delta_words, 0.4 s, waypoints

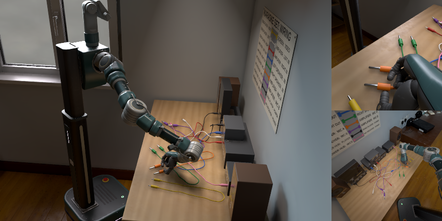R 10 967 1229, -48 87 -13, -27 -1 96, 13, tips 17 27 106, 17 67 108, 6 43 74, -10 40 66, -21 39 59. Base. Camera 1767, 1 46 89, 100 -2 0

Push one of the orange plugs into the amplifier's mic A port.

R left 3 down 25 away 6 ccw 1 open 1t499500500i500500500m500500500r500500499l501500500 B500500500
